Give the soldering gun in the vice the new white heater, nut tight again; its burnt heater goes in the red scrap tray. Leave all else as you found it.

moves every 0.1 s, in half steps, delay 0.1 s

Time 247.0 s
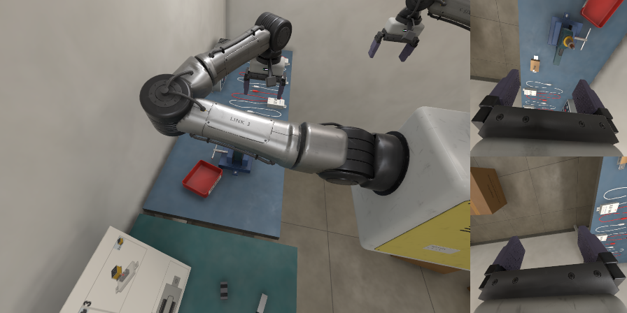C551 R634588439500600500402500520094e693554384 L523602398500600500402500519094e466572341

hold
B500500502
B502500507
B504500514
B505500522
B507500529
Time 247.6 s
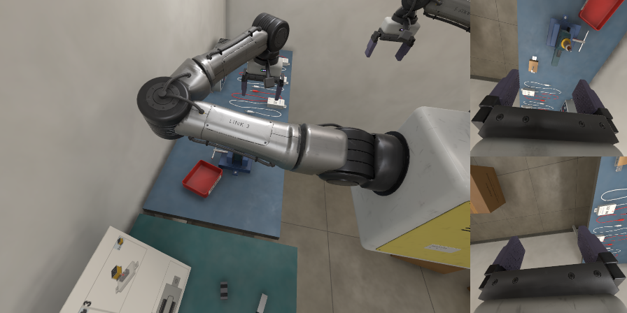C551 R630588440500600500401500517094e692554386 L520602396500600500401500516094e465572339

B509499536
B511499543
B512499549
B514498555
B516497561
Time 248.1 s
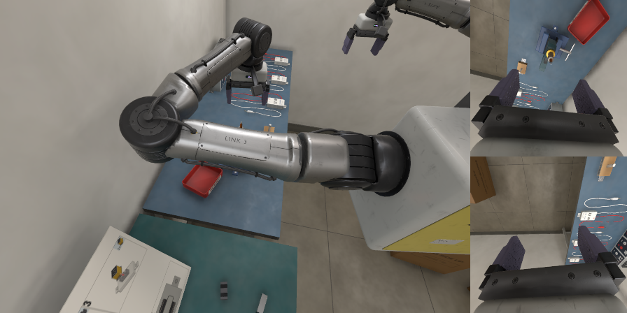C551 R609588447500600500400500501094e680554401 L507602386500600500400500501094e462572323

B518497565
B519495569
B521493574
B522492578
B522491580
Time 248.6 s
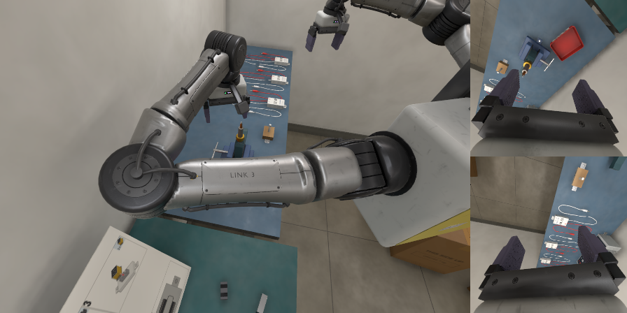C551 R576588451500600500403500476094e656554425 L493602367500600500403500475094e464572295

B522489582
B522486584
B522485585
B522484585
B520482585
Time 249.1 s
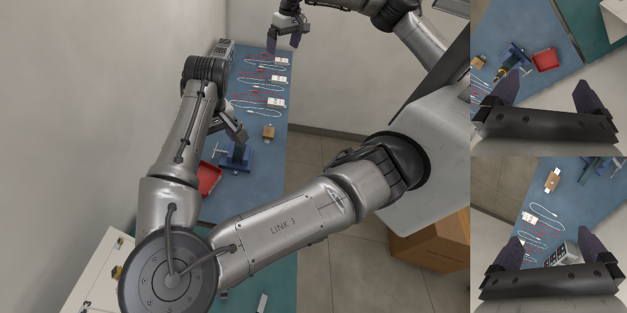C551 R539588446500600500415500447094e623554445 L486602340500600500415500447094e480572263

B518481585
B516481583
B515481580
B513481577
B511482574
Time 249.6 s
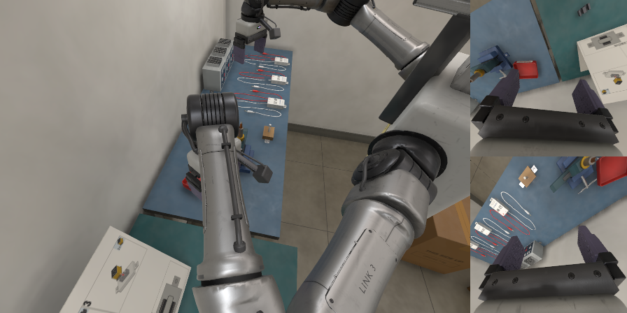C551 R509588430500600500435500424094e589554455 L491602312500600500436500424094e510572237

B509483570
B507483565
B506484560
B505486555
B503488549
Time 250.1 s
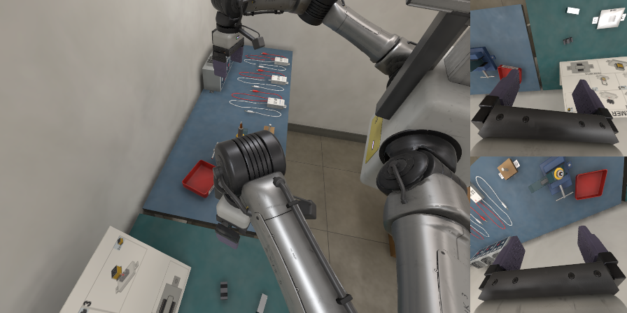C551 R494588410500600500456500410094e564554453 L505602292500600500456500410094e542572223

B502490543
B502491536
B502493529
B501495522
B500497515
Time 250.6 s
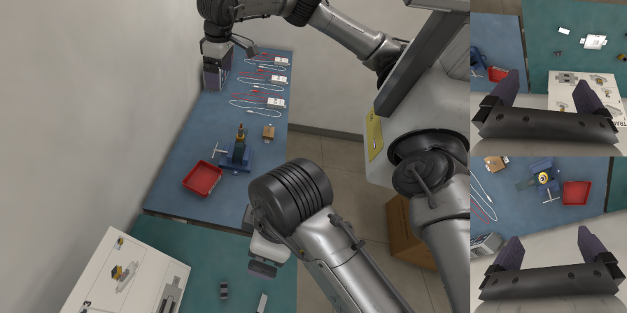C551 R488588396500600500469500405094e550554449 L515602281500600500469500405094e563572218

B500498508
hold
hold
hold
hold
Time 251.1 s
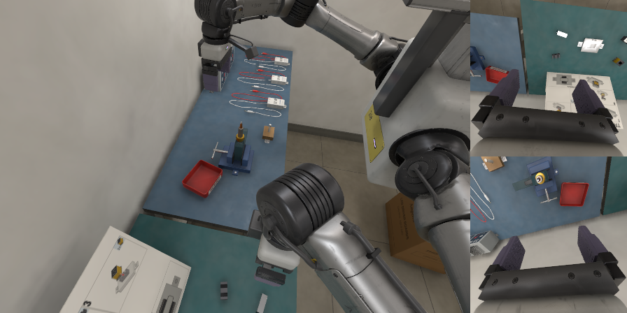C551 R487588394500600500471500404094e548554448 L517602279500600500471500404094e568572217

hold
L500502502502498500500
L500504504504494497500
L499508506507490495500e496512500
L497514510511486491500e494524497
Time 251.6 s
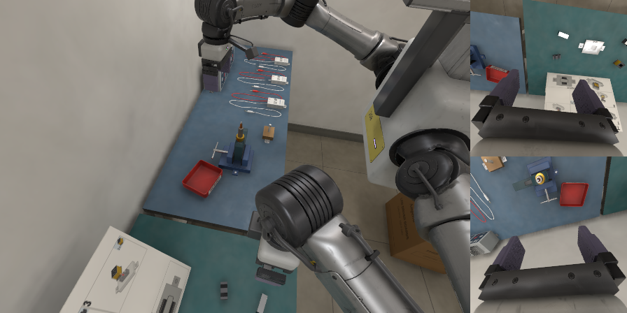C551 R487588394500600500471500404094e548554448 L517602279501600502474502403094e568572217

L496518514516482488500e492528499
L496522520518478486500e490526501
L495524526520474482500e486528502
L492524531521470478500
L492524535521468476500
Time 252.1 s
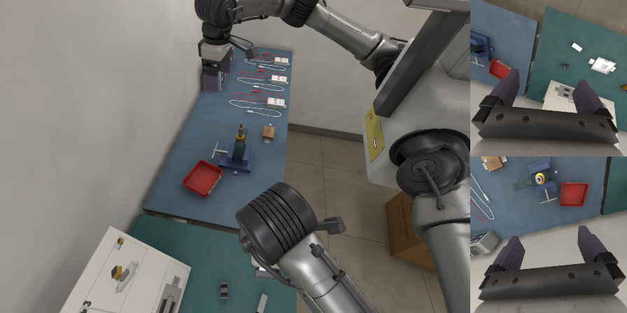C551 R487588394500600500471500404094e548554448 L516607284511598517492518402094e565579217

Re500502500 L491524541519468472500e474532511
L488522547518468470500e466532514
Re502500502 L485518555516468466500e460528517
L485516557514468463500e459522519
L486512553510470465500e459516521
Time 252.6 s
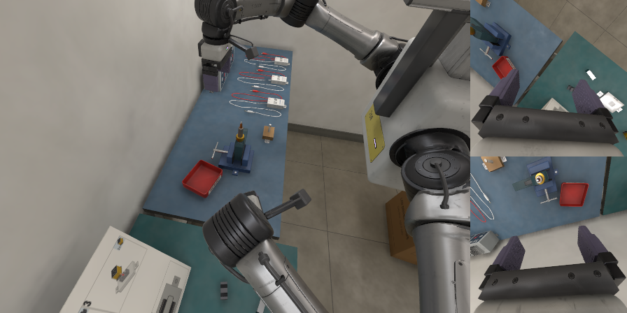C551 R487588394500600500471500404094e548554448 L513613295527588539527531409094e557588220

L488512551506472466500e461510522
L486508551502474466500e459504523
L486504549500476468500e461498523
L487502545497478471500e465496522
L487502539495480473500e465492524
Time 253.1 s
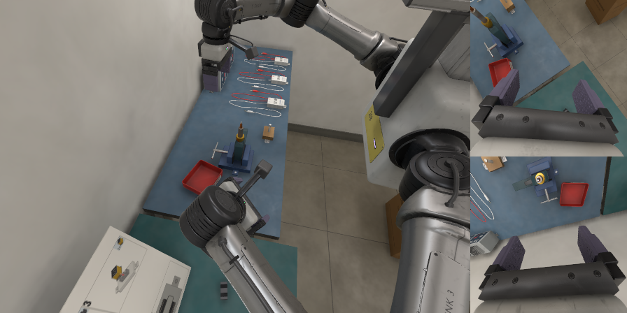C551 R487588394500600500471500404094e548554448 L509615310543574552560520423094e546590226

L488502533495482475500e472488519
L488500529494484479500e476488517
L491500521494486483500e480490516
L492500515495490489500e484492512
L495500509497494494500e491494507
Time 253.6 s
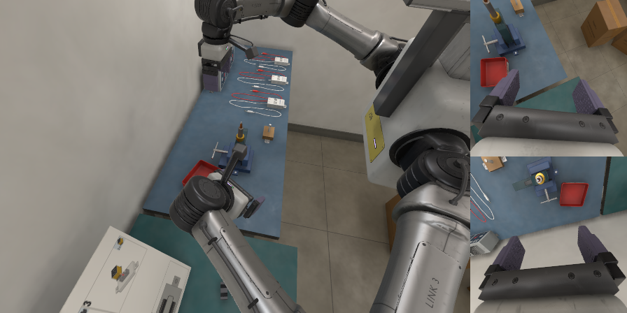C551 R487588394500600500471500404094e548554448 L506616318549567556574502432094e539587232

L497500506498496496500
hold
L500500500
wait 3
R500500498498502500500
R501500492494504499500
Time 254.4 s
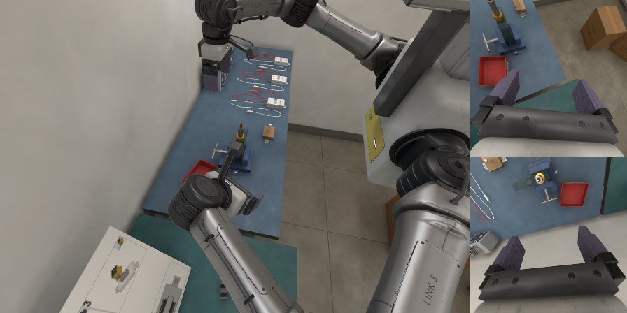C551 R487588394500600500471500404094e548554448 L506616319549567556575500434094e538587232

R502500486490506499500
R500500480486508498500e504498502
R501500474480512498500e503496504
R502496468474516497500e503500506
R503494462470520494500e503504508
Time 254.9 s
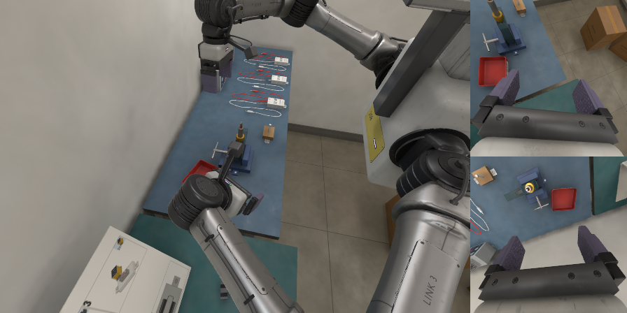C551 R488588389501599487463488408094e548554448 L506615319549567556575500434094e538587232

R503490458467522492500e501506508
R502486452463526490500e501506508
R502480448457530487500e503504510
R500472446454536482500e505504513
R498462447450538478500e503504512
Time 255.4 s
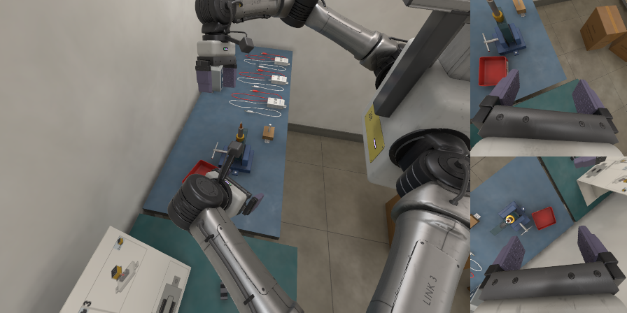C551 R488584376503588453440464428094e548555450 L506616319549567556575500434094e538587232

R494454447447542473500e503506512
R490444450444546467500e504508515
R485436458443548459500e503508512
R478428465439548452500e504508515
R469424476436550448500e504508517 L500500500
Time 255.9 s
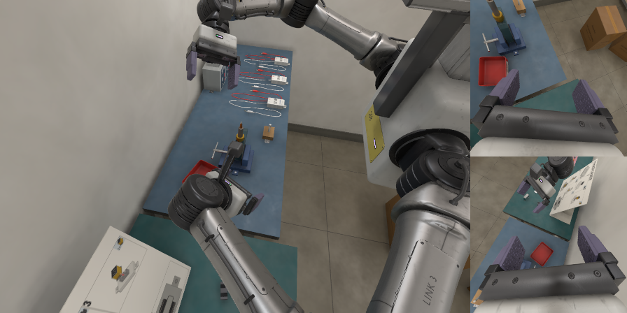C551 R486570363497554416408465481094e549556453 L506615319549567556575500434094e538587232

R461420487433552440500e504510517
R454418500428552431500e504512517
R450422510423548422500
R450432516420542412500
R451444522415536403500
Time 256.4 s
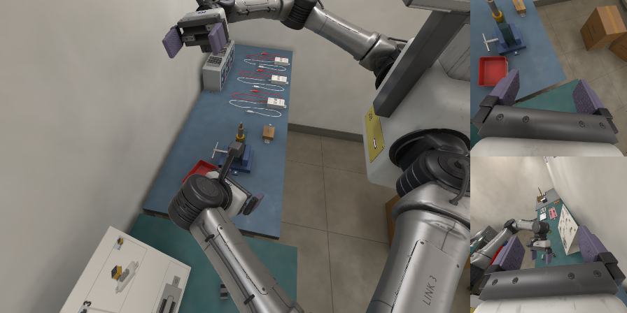C551 R474549362471503404410533528094e550559457 L506616319549567556575500434094e538587232

R454458527408528396500
R458476533406522392500
R461494540406514390500
R468506547406508394500
R474514551408504396500e501558512
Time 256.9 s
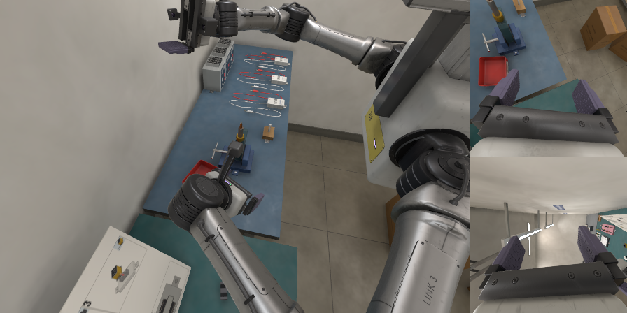C551 R463542371437476426488597478094e548572460 L506616319549567556575500434094e538587232

R480516552411498401500
R486512551413494407500e505528513
R490514549412492411500e508526515
R496510548414492415500e508524517
R501512544415492417500e510520517
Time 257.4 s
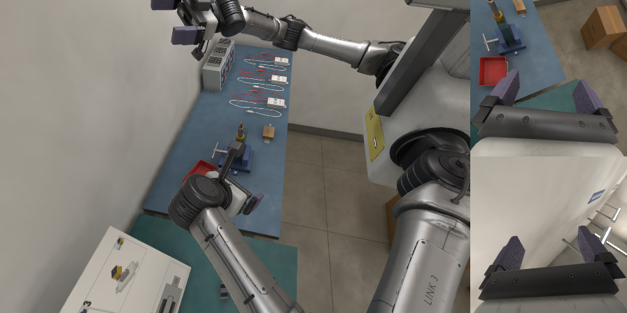C551 R459545383422485440551538423094e549583463 L506615319549567556575500434094e538586232

R507512541417490421500e510518517
R510510535421490422500e510518515
R512518532423490420500e510516515
R517530522428492415500e508512513
R521556509437492406500e509514511
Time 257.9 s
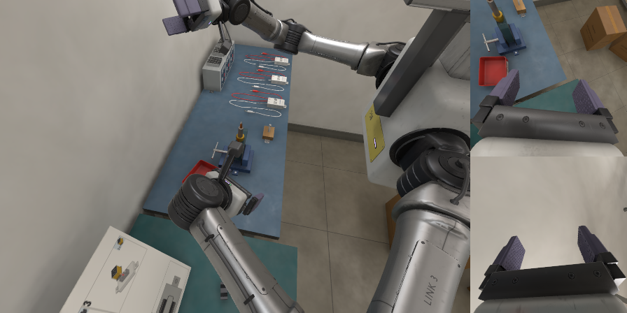C551 R460549393421500439548438438094e552588468 L506615319549567556575500434094e538586232

R526590489455490402500e505508507
R532618472478488401500e497502496
R541636463499484405500e493500489
R553636462513480413500e490492485
R564626469518478422500e490494485
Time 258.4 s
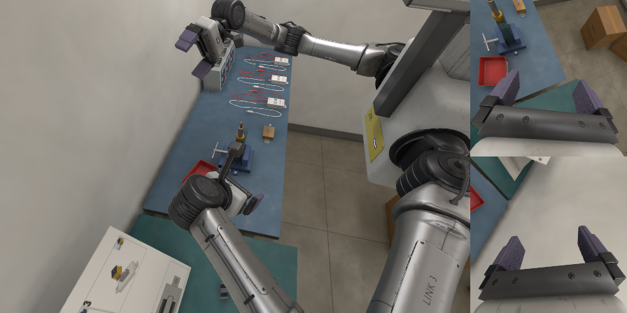C551 R470578389450547428469412464094e552590468 L506616319549567556575500434094e538587232

R569610480519478428500e490492485
R572596489520478432500e492494485
R571574496520480438500e493492487
R568558502517480444500e490494485
R564546506514480449500e495496489
